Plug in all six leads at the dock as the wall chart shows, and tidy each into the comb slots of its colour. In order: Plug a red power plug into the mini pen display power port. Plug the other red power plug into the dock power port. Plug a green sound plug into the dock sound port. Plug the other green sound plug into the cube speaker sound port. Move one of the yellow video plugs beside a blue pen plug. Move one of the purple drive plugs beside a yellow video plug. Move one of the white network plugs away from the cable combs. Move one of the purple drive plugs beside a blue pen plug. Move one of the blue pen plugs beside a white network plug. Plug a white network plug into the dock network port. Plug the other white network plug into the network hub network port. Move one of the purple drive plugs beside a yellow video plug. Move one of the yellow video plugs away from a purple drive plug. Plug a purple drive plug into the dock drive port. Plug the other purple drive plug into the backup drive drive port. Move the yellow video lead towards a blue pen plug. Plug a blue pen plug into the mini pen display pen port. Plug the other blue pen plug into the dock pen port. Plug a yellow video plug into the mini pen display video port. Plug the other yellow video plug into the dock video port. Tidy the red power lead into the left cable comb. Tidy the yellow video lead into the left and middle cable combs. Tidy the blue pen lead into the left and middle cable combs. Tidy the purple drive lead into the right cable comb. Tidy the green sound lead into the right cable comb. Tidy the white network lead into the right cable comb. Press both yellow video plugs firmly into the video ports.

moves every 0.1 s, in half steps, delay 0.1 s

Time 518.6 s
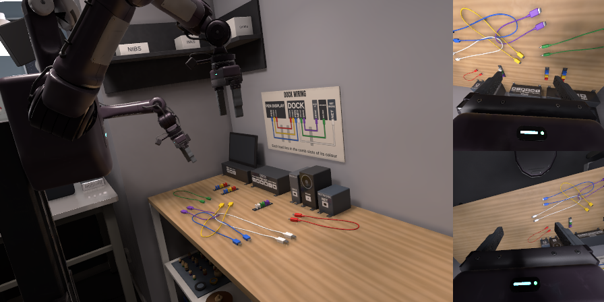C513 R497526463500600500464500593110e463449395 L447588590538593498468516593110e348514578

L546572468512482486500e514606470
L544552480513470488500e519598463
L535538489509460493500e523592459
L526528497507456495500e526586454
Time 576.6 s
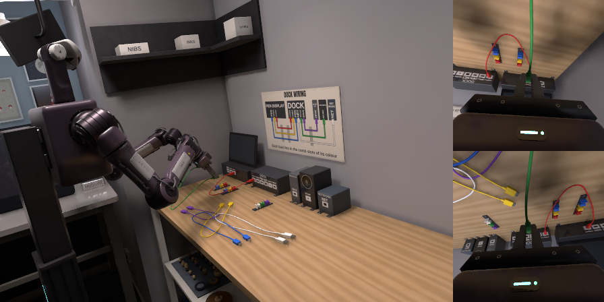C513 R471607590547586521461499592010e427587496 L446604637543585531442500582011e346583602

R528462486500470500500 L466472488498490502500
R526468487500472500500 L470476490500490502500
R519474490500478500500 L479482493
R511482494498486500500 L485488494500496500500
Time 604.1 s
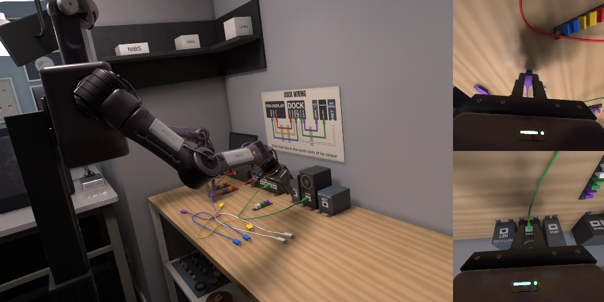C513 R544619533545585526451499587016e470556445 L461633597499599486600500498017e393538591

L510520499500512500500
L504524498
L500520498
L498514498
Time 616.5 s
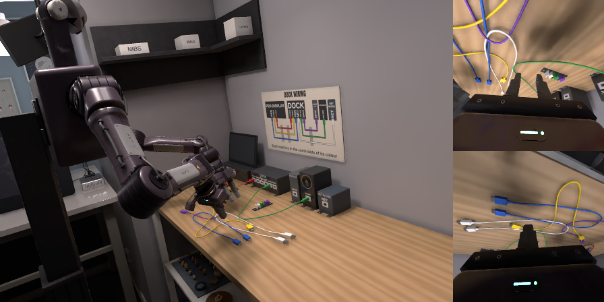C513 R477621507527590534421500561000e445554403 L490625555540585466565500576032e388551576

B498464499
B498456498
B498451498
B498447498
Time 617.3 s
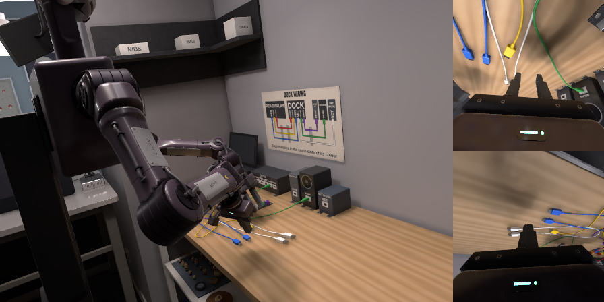C513 R500621471527590534422500562000e466554369 L512625519539585466565500576032e411551542

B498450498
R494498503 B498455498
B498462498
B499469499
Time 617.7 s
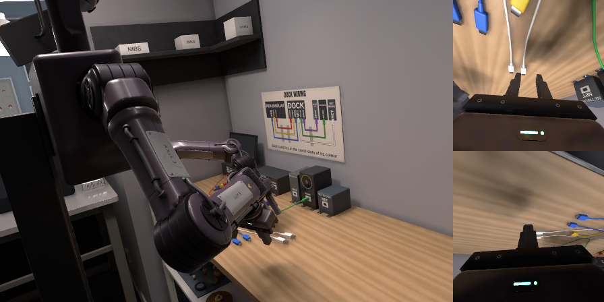C513 R512621451527590534422500563000e477554349 L525625499539585466566500575032e423551522

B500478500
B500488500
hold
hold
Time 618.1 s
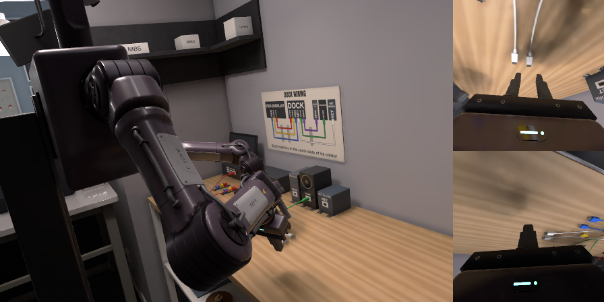C513 R517622442527590534422500563000e482554341 L530625490539585466566500575032e429551514

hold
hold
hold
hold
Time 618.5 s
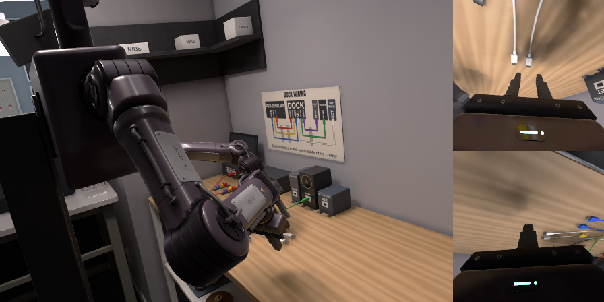C513 R516621443528590534422500563000e482554341 L530625491539585465566500575032e429551514

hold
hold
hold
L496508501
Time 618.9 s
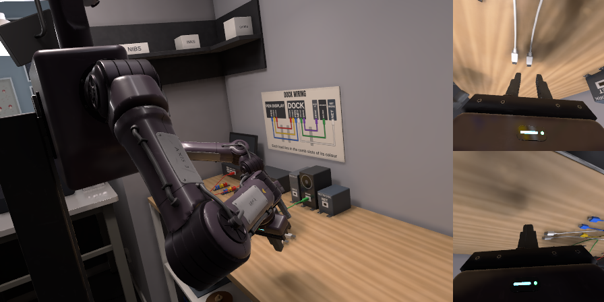C513 R517621442527590534422500563000e482554340 L530625490539585465566500575032e429551513

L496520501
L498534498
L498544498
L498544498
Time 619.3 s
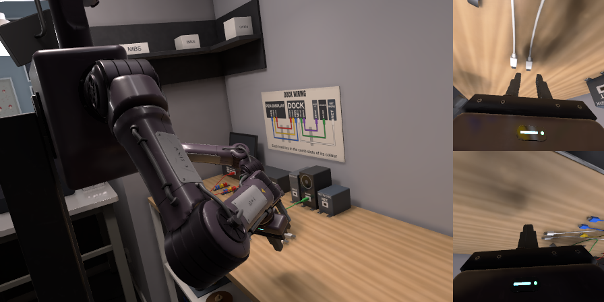C513 R517621443527590534422500563000e482554340 L530630490539585465566500575032e430552512

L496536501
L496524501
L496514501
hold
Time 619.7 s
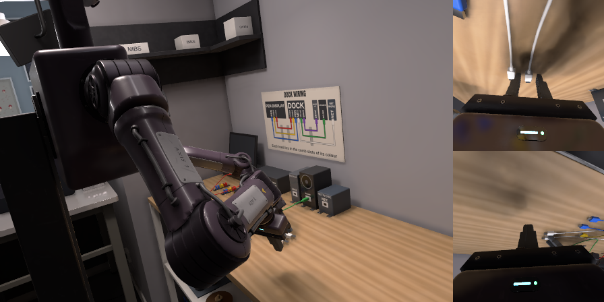C513 R517621443527590534422500563000e482554340 L530639490539585465566500575032e433552509

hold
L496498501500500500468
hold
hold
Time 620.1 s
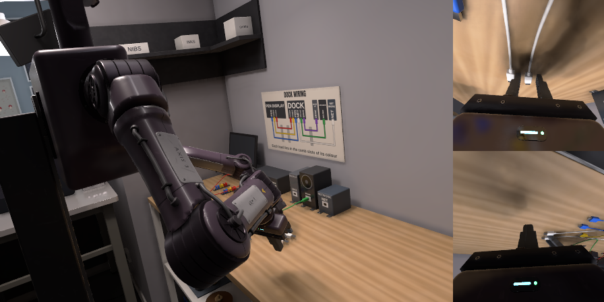C513 R517621443527590534422500563000e482554340 L530639490539585465566500575032e433551508

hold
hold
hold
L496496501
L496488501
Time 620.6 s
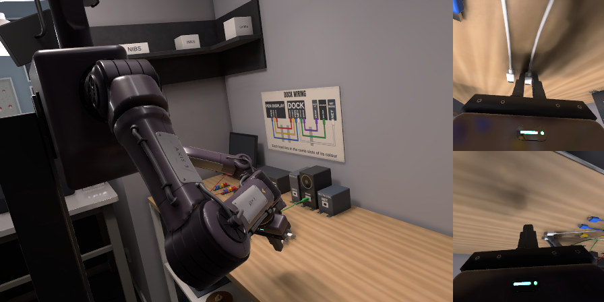C513 R517621443527590534422500563000e482554340 L530639490539585465566500575015e433551508

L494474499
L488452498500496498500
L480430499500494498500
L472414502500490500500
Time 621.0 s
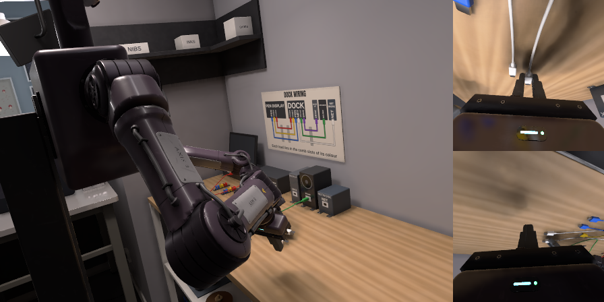C513 R517622443527590534422500563000e482554340 L529634490540585466565500576015e429553511

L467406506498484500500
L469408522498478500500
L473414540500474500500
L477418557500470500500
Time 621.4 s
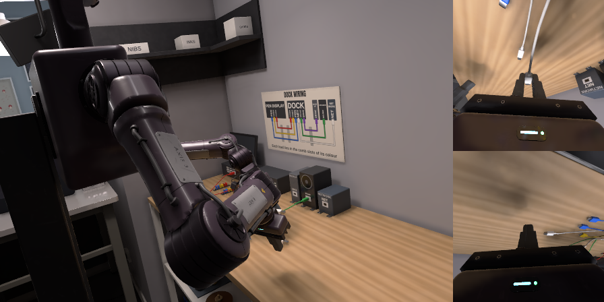C513 R517621443527590534422500563000e482554340 L523614492544585471555500583015e417555518

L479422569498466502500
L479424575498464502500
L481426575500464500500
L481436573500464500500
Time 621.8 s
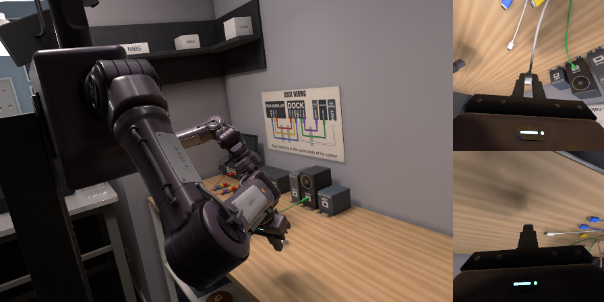C513 R517621443527590534422500563000e482554340 L519597507549585483533500595015e411553524

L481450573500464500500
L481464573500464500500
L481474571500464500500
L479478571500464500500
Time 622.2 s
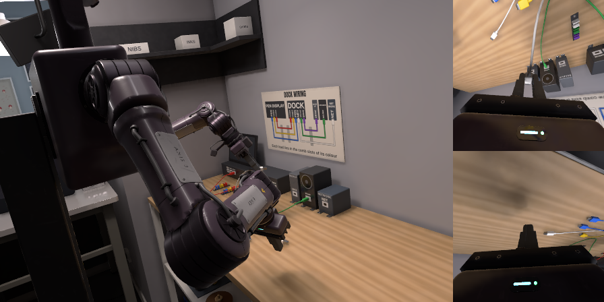C513 R517621443527590534422500563000e482554340 L515585523552585497505500600015e408550528

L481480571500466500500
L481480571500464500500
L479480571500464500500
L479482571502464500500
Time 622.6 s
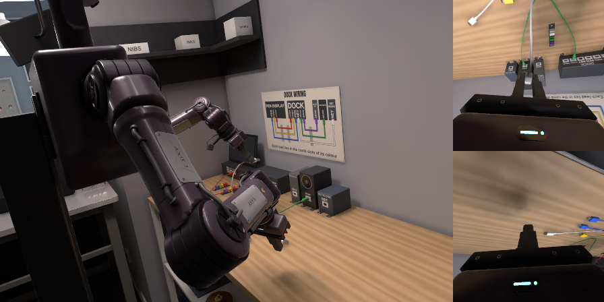C513 R517621443527590534422500563000e482554340 L511581539551585511478501597015e405548531

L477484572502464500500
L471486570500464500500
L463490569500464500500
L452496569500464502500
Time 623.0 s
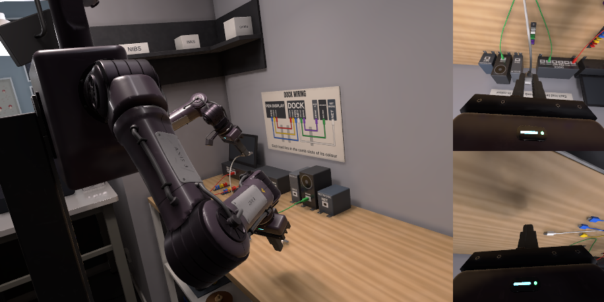C513 R517621443527590534422500563000e482554340 L506578556546585525452500588015e404546534

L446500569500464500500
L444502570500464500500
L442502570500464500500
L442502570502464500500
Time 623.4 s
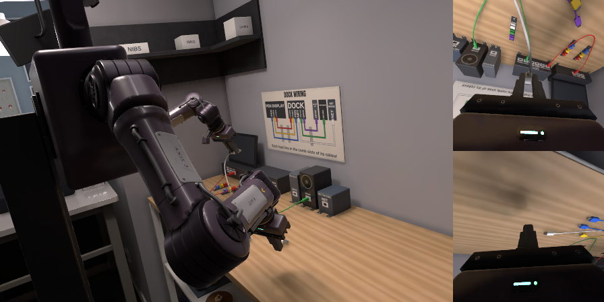C513 R517621443527590534422500563000e482554340 L495578572537585537429501571015e399544535

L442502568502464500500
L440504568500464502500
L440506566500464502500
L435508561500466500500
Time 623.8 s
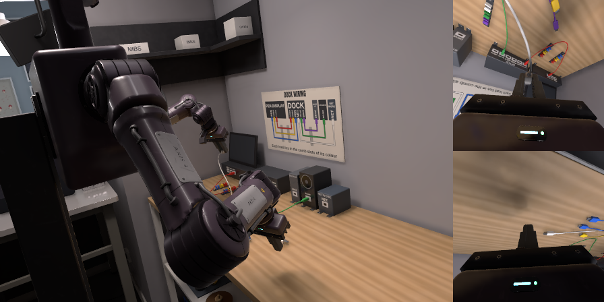C513 R517621443527590534422500563000e482554340 L482579588525585546413500549015e395543537

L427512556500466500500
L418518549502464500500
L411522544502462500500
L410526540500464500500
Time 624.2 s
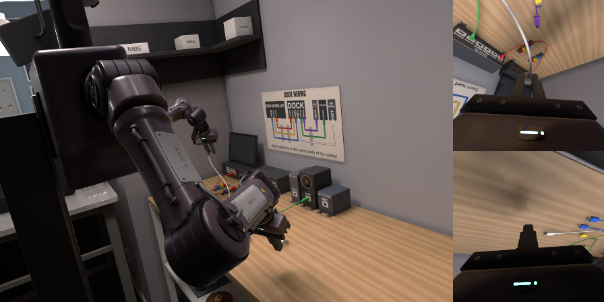C513 R517621443527590534422500563000e482554340 L466582601512585551403500523015e389542538

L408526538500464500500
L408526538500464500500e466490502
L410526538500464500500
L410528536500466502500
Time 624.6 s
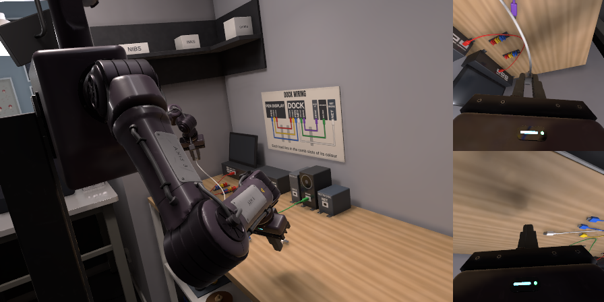C513 R517621443528590534422500563000e482554340 L446588610498585552400500495015e381541538

L409532532500466502500
L410540518502464500500
L408548504502466500500
L408554494500468500500
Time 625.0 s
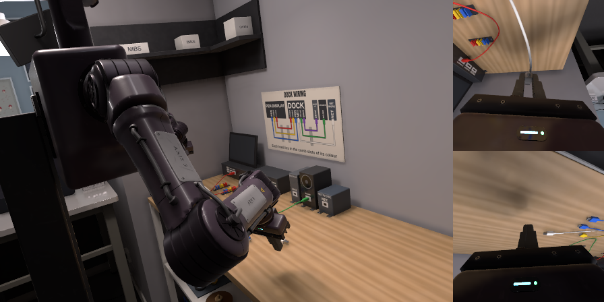C513 R517621443527590534422500563000e482554341 L426597618483585549405500468015e374540537

L410560487500466500500
L413564485500468500500
L418566486500470500500
L427572495500474500500e491502495
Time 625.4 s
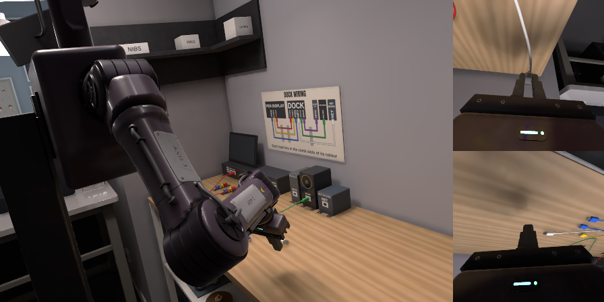C513 R517621443528590534422500563000e482554341 L406611616471585543416500445015e367542533

L442580503500482502500e506504501
L457576510502488502500e518508502
L473568508502494500500
L486552504
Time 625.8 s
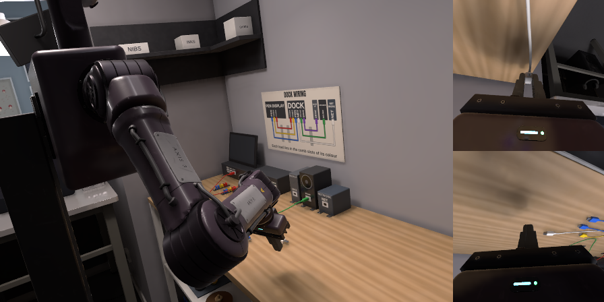C513 R517621443528590534422500563000e482554341 L392628617464585538426499432015e368543533

L496540501500500500500
L500524498
L501512496
L501504496
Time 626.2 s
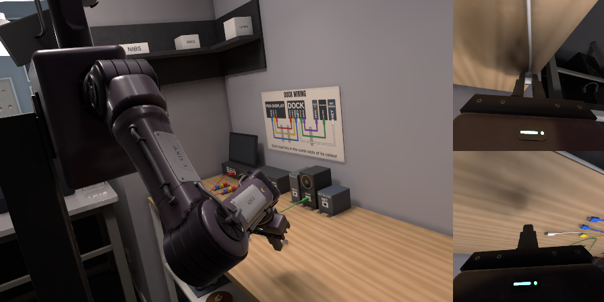C513 R517621443528590534422500563000e482554341 L390638618464585538427499431015e372545533

hold
hold
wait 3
L501496496
hold
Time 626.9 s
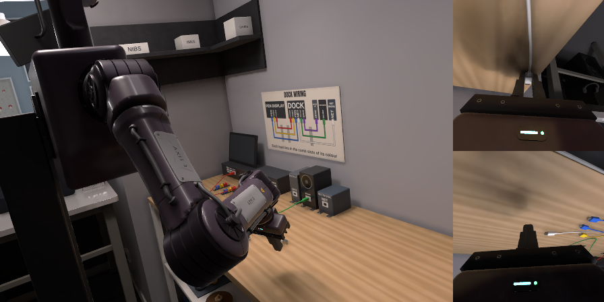C513 R517621443528590534422500563000e482554341 L391639618464585538427499432015e373546532

hold
L499498496
hold
L499498496502500500511
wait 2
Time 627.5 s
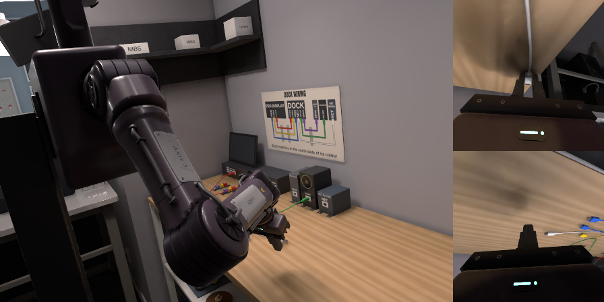C513 R517621443528590534422500563000e482554341 L391639618464585538427500432015e372546532

hold
L500496498
hold
L499492496
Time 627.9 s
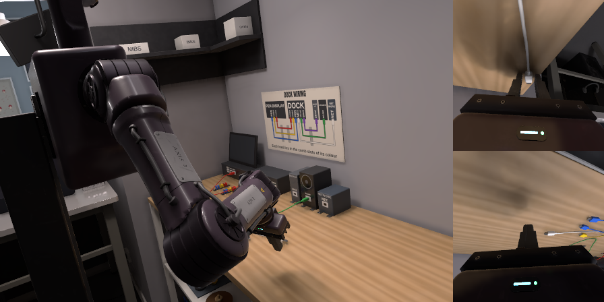C513 R517621443528590534422500563000e482554341 L391639618464585539427500432026e372546532

L499482496
L502470498500500500508
L505456495498502498500
L521452489498506498500
